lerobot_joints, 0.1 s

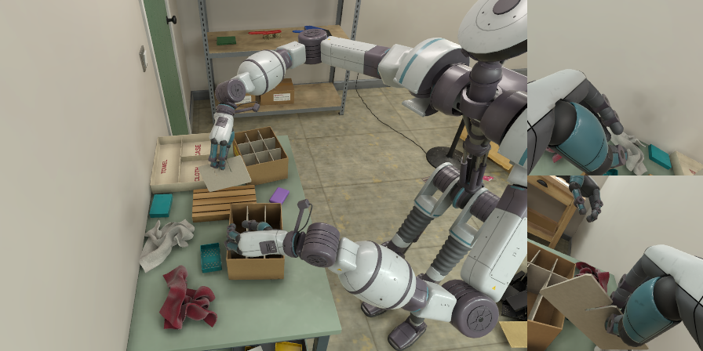R joints 75 80 -61 100 114 -39 -42, 697 -434 261, 24 17 -96, 67 68 29, 0, tips 22 48 152, 30 65 154, 6 66 154. L joints 57 16 -33 100 49 -53 62, 780 -123 288, -2 -89 -46, -100 2 0, 17, tips 22 -40 153, 29 -77 155, 5 -77 155. Torso joints 508. Base. Camera 1051 492 1084, -36 -65 -67, -87 50 -1
{"right_j1.pos": 75.3, "right_j2.pos": 79.9, "right_j3.pos": -60.9, "right_j4.pos": 100.5, "right_j5.pos": 114.1, "right_j6.pos": -39.4, "right_j7.pos": -42.2, "right_grip.pos": 0, "right_thumb_x.pos": 21.5, "right_thumb_y.pos": 47.8, "right_thumb_z.pos": 152.3, "right_index_x.pos": 29.9, "right_index_y.pos": 65.4, "right_index_z.pos": 154.0, "right_middle_x.pos": 6.1, "right_middle_y.pos": 65.9, "right_middle_z.pos": 154.0, "left_j1.pos": 56.8, "left_j2.pos": 16.3, "left_j3.pos": -33.0, "left_j4.pos": 99.6, "left_j5.pos": 48.7, "left_j6.pos": -53.3, "left_j7.pos": 62.5, "left_grip.pos": 14, "left_thumb_x.pos": 21.8, "left_thumb_y.pos": -39.5, "left_thumb_z.pos": 153.3, "left_index_x.pos": 29.5, "left_index_y.pos": -77.0, "left_index_z.pos": 154.6, "left_middle_x.pos": 5.4, "left_middle_y.pos": -76.7, "left_middle_z.pos": 154.8, "t1.pos": 508.4, "forward.pos": 0.0, "left.pos": 0.0, "turn_left.pos": 0.0}

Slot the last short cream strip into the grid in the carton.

{"right_j1.pos": 77.5, "right_j2.pos": 77.4, "right_j3.pos": -62.8, "right_j4.pos": 99.1, "right_j5.pos": 116.6, "right_j6.pos": -37.8, "right_j7.pos": -28.8, "right_grip.pos": 0, "right_thumb_x.pos": 23.5, "right_thumb_y.pos": 67.8, "right_thumb_z.pos": 144.6, "right_index_x.pos": 28.9, "right_index_y.pos": 52.6, "right_index_z.pos": 147.9, "right_middle_x.pos": 6.6, "right_middle_y.pos": 58.8, "right_middle_z.pos": 150.4, "left_j1.pos": 57.1, "left_j2.pos": 16.3, "left_j3.pos": -32.9, "left_j4.pos": 99.7, "left_j5.pos": 48.7, "left_j6.pos": -53.5, "left_j7.pos": 62.6, "left_grip.pos": 14, "left_thumb_x.pos": 21.8, "left_thumb_y.pos": -39.6, "left_thumb_z.pos": 153.3, "left_index_x.pos": 29.4, "left_index_y.pos": -76.9, "left_index_z.pos": 154.7, "left_middle_x.pos": 5.4, "left_middle_y.pos": -76.7, "left_middle_z.pos": 154.8, "t1.pos": 506.9, "forward.pos": -0.1, "left.pos": -0.1, "turn_left.pos": 0.0}
